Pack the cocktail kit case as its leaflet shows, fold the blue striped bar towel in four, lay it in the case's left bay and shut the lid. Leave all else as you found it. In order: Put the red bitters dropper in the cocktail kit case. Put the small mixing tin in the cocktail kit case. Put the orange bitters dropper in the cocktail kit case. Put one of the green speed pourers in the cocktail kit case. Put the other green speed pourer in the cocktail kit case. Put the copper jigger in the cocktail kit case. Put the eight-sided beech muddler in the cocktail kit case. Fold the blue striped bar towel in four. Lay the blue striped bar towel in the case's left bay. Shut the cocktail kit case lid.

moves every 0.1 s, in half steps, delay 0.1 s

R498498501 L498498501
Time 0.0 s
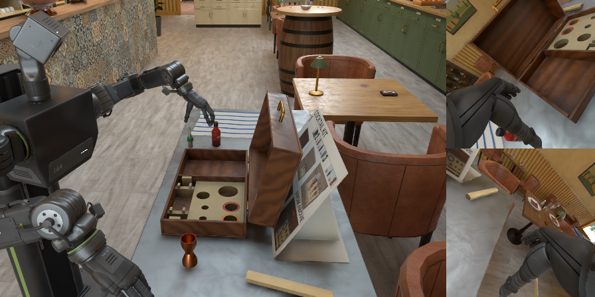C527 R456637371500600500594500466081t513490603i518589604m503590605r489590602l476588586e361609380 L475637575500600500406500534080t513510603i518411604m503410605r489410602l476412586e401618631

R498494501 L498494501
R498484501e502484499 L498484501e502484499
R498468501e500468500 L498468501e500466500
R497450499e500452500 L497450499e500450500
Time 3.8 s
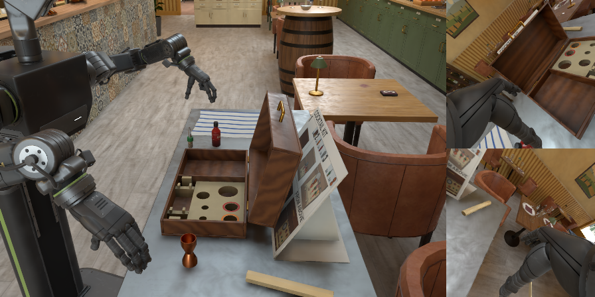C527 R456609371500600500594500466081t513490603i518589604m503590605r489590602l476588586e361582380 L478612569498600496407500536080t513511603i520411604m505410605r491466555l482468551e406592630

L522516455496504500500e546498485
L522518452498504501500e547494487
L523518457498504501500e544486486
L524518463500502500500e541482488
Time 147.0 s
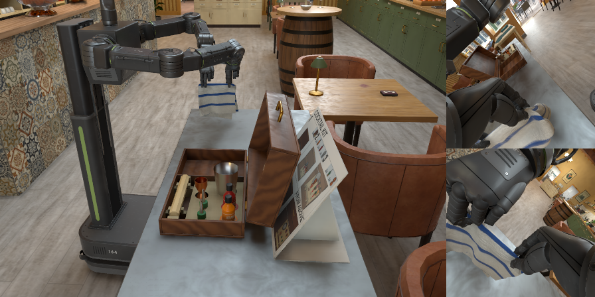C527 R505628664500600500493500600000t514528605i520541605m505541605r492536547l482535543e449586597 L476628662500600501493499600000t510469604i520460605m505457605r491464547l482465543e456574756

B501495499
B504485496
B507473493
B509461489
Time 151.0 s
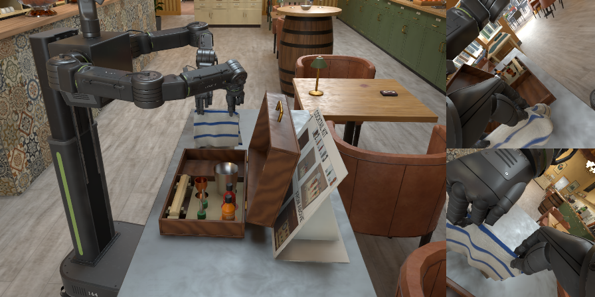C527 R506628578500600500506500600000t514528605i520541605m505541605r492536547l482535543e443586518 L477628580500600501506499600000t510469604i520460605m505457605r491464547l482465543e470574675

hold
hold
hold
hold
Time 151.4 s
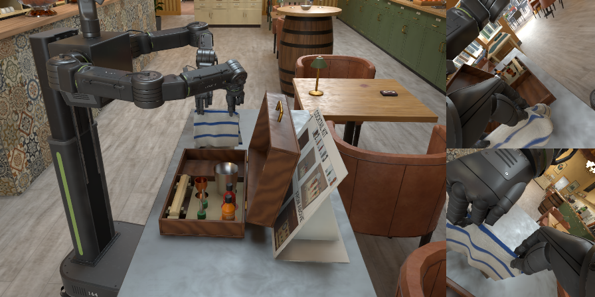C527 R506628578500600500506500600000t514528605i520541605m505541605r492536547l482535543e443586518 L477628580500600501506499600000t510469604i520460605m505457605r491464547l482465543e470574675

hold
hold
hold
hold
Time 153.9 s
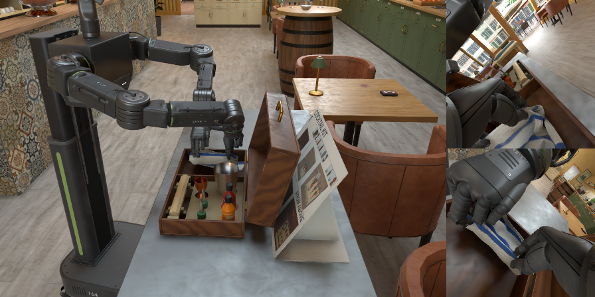C527 R503654536499599489507511599000t514528605i520541605m505541605r492536547l482535543e433596503 L475654538499599485507515599000t510469604i520460605m505457605r491464547l482465543e474593639

R495552455488500499500 L493554456484500499500e481552463
R494546467491498500500 L494546467486498498500
R495530482 L497530481
R496514493496500500500 L498516492
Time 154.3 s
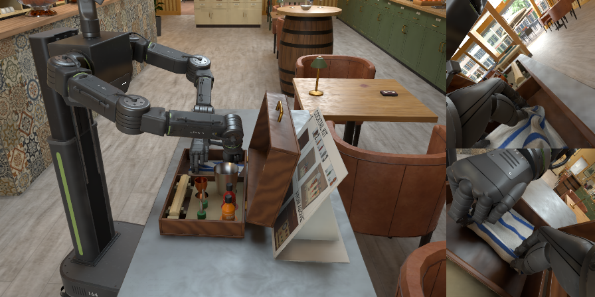C527 R503663528499599483507517598000t514528605i520541605m505541605r492536547l482535543e433600504 L474663530498597476507524597000t510469604i520460605m505457605r491464547l482465543e471602633

hold
L496502502498500501500
hold
hold
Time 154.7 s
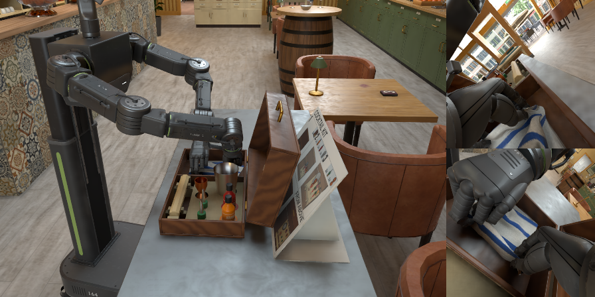C527 R503665526498598482507518598000t514528605i520541605m505540605r492536547l482535543e433601505 L474665528499597474506526596000t510469604i520460605m505457605r491464547l482465543e470604632

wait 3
R499498503
R498498505
hold
hold
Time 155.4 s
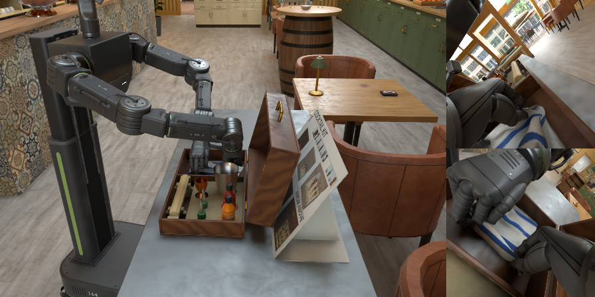C527 R503665527498598482507518598000t514528605i520541605m505540605r492536547l482535543e433601505 L474665528498597474506526596000t510469604i520460605m505457605r491464547l482465543e470605632

hold
R498498501t504539478 Lt508463479
Rt502531485i496488494m499491493r500499501l500500501 Lt506472486i496510494m499512492r500500501l500500501
Rt500512495i499502499m500504498r500497503l501498504 Lt504491496i500495500m500499497r500501503l501501505
Rt499498499i501513501m500513501r500498507 Lt503505500i500486501m500490500r500502507l500501504
Rt499494500i501513500m500514502l500499503 Lt503508501i501485501m501489501r500501504l501502506
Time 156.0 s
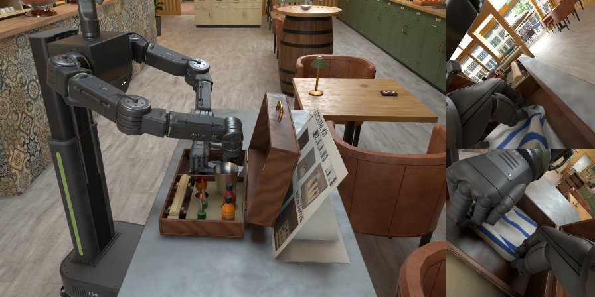C527 R503665527498598482507518598001t514529605i519543606m505542604r492535548l482535544e433601505 L474665528498597474506526596000t510468604i520458605m505456605r491465548l482466544e470605632

Rt498492500i501512499m500512501l500500501 Lt502511501i499488500m500490501
Rt499495500i500505499m500504500r500500502l500500501 Lt501506501i499495500m500495501r500500502
Ri500501500l500500501 Lt500502500i499500500m500499500l500500501
R496494502i500498500r500500501 L497492504i500502500m500501500
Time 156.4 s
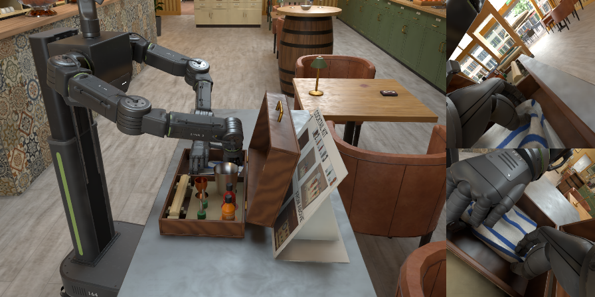C527 R503665527498598482507518598020t512524604i520556605m505556605r492534554l482534547e433601505 L474665528498597474506526596020t513477604i520444605m505444605r491466553l482468550e470605632

R498470505502500499500i500498500m500499500l500500501 L497468506504500498500r500500502
R497442508505500497500i500499500l500500501 L498442510506500499500
R497426511506500499500l500500501e498464483 L498428513508500498500
R496428509506500499500e502464486 L497430511508502498500
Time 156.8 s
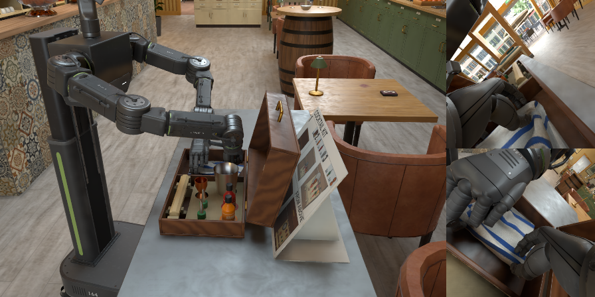C527 R503661527499598483507517598019t512523604i520555605m505555605r492534555l482534548e433599503 L474661529499597476506524597019t513477604i520445605m505445606r491466555l482468550e471601633

R497452506e503470494 L496452509
L498476505503500501500
Rl501500501
L498498501
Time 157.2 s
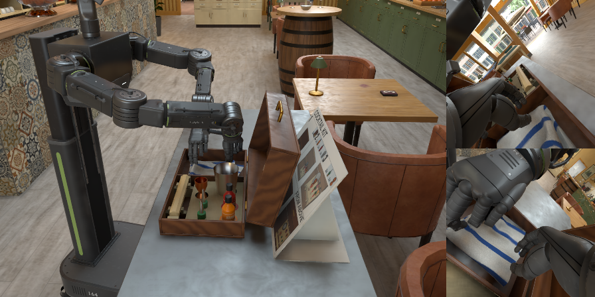C527 R503652528499599485507515599019t512523604i520555605m505555605r492534555l481534549e432594501 L474652531499598479507521598018t513477604i520445605m505445605r491466556l482468550e473595634

hold
Rl500499500
Lt512496500i501489501m500496501r500500501
Rl500499500 Lt533480493i502469498m500476504r500500514l500501503
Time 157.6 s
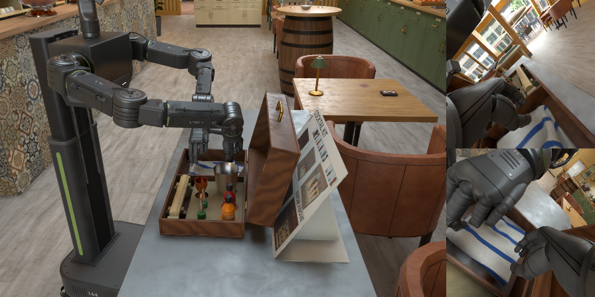C527 R503652528499599485507515599019t512523604i520555605m505555605r492534555l482533550e432594501 L474652530499598479507521598019t513476604i520445606m505445606r491466556l482468550e473595634

Lt541464480i503447486m500449497r497478540l497493524
Lt531453468i502448478m499439484r493434539l490464537
Lt504451462i501465479m498451476r494418514l482438523
Lt490467474r497436490l485438499
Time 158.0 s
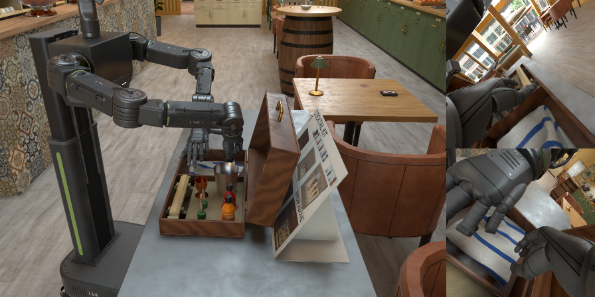C527 R503652528499599486507515599019t512523604i520555605m505555605r492534555l482533550e432594501 L474652530499598479507521598036t559437582i523389591m505389600r487428602l475451584e473595634

Lt490486489i499498498m499493495l494468491
Lt498501502i496510509m500507506r500491493l500489493
Lt499512508i492534521m499536518r501516510l501504503
Lt492523511i493559521m500574504r503556512l505530510
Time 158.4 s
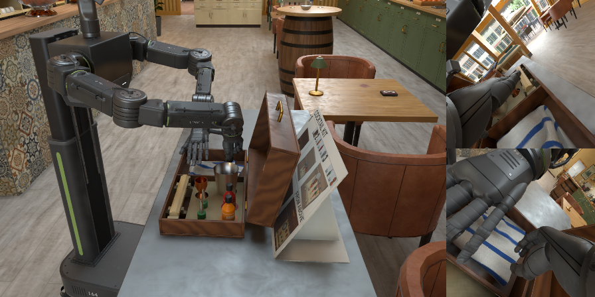C527 R503652528499599485507515599019t512523604i520555605m505555605r492534555l482533550e432594501 L474652530499598479507521598020t550416565i520387590m504379593r485382586l466403578e473595634

Lt481533507i496566511m501578473r506580485l513559494
Lt472538496i499545501m502552458r505562461l514557472
Lt479526494i501527495r504529458l506534466
Lt487516495i500508498l503509478
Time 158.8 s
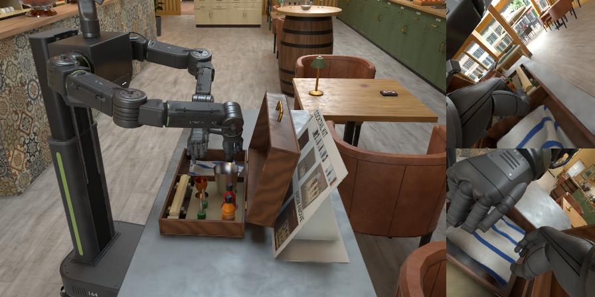C527 R503652528499599486507515599019t512523604i520555605m505555605r492534555l482533550e432594501 L474652530499598479507521598000t527452571i514456606m505462570r491464569l477466567e473595634

Lt494504497m500501496l503500493
R497498504 L498498505502498499500t496501499l501500496
R499506512504500500500 L507496521507484501500t498501500l501499497
R500516522509500500500 L515496542513468502500i500501500
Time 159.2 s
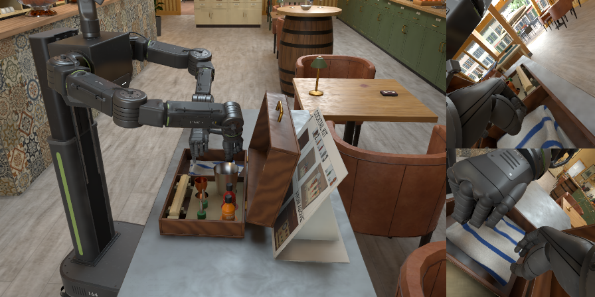C527 R503652528499599486507514599019t512523604i520555605m505555605r492534555l482533550e432594501 L474652531499598480506520598000t519462567i514459605m505464562r492466556l481468552e473595634

R501528531512500501500 L523496558520454503500
R500534534511498499500 L529494568522446504500e508470532
R500534527509498500500 L533498571526442507500e506474529
R498534517508500498500 L535502572529440508500
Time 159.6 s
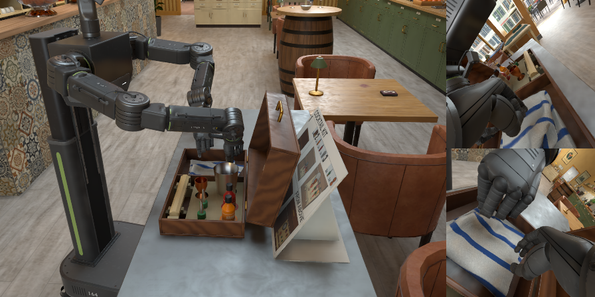C527 R504657533499600492506508599019t512523604i520555605m505555605r492534555l482533550e433597503 L479652541501600491479509597000t518463568i514460605m505464562r492466556l481467551e475590639

R498530510 L534514570531444511500
R498528505 L533526564532448513500
R497526504 L524542551527462513500
R496526502 L516554535521474509500
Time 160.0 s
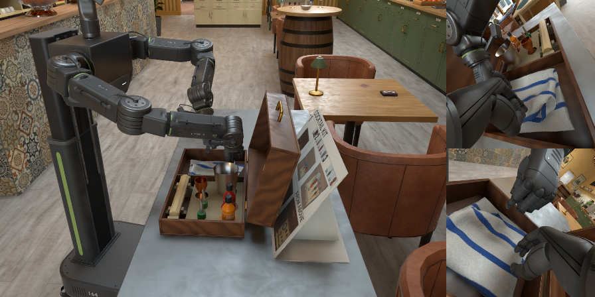C527 R504663535500600495507505600019t512523604i520555605m505555605r492534555l482533550e433601505 L485655553494600508449490585000t518463568i514460605m505464562r492466556l481467551e475587642

R496526502 L506558520512486505500
R498522501 L500556509
R496514502 L496538502
hold
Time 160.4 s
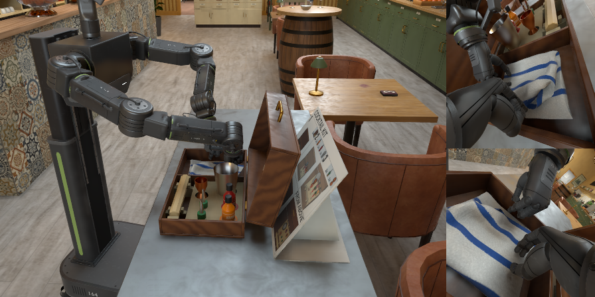C527 R504667535500600495507505600018t512523604i520554605m505554605r492534555l482533550e434603507 L486665556490598514442483579000t518463568i514460605m505464562r492466556l481467551e475592641

Rt501504499i500499500m500499500 L496506502
Rt501511497i499496499m500496499r500500498l500501498
Rt502517495i499493498m500493498l501500498
Rr500500497
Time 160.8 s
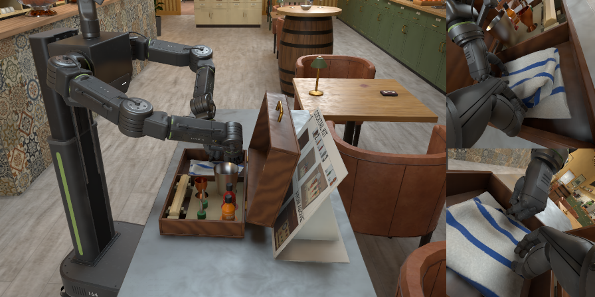C527 R504667535500600495507505600009t513530602i519552604m505552604r492534554l482533549e434604507 L486666556490598514442483580000t518463568i514460605m505464562r492466556l481467551e474593640

Rt500506498m500497499l501500498
R497500499t499498502i500499501m500500501r500500498 L500496500
Rt499485505i501508503m500509504r500500502l500500502 L501496502
Ri501510503m501510504r500501503l500500502
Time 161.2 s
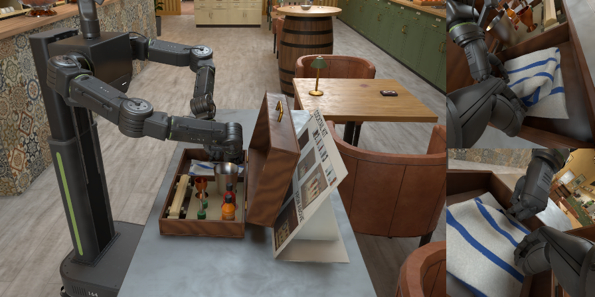C527 R504667535500600495507505600000t513537601i519548604m505547603r492534552l483533547e434604507 L486666556490599514442483580000t518463568i514460605m505464562r492466556l481467551e474593640

Ri501510502m501511503l500499502
Rt499494501i501509501m501509502r500500502l500500501
Ri501508501m500508502l500500501
hold
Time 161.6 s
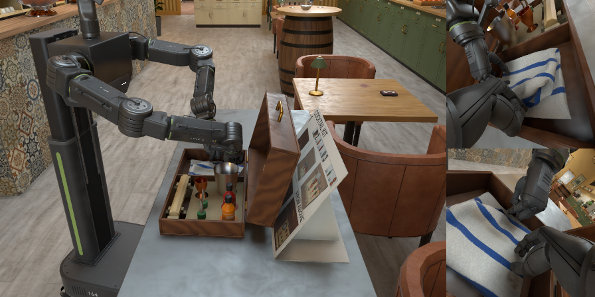C527 R504667535500600495507505600018t513524605i520555605m506555605r492534555l482533549e434604507 L486666556490599514442483580000t518463568i514460605m505464562r492466556l481467551e474593640

hold
L491500491e499496489
Rt500499500i501504501m500505503 L481500481e498496479
L472498476
Ri501503501m500504503 L467498479
